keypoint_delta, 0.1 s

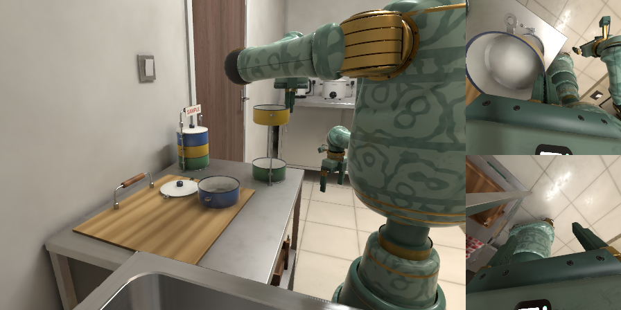R 413 479 1041, 0 100 0, 81 0 59, 110. L 199 150 969, 0 100 -1, 100 0 -5, 3. Base. Camera 1251, 0 31 95, 100 0 0

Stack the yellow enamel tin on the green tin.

R500500500 L500511500495501501504501501 B500500500
